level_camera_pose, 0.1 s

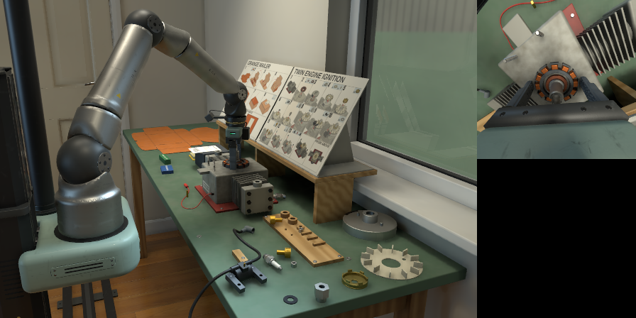R -11 419 1364, 0 100 0, 14 0 99, 95. Base. Camera 539, 0 29 96, 100 0 0
R497605591500600500514500599095 B500500500

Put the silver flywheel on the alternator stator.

R497603591500600500514500599102
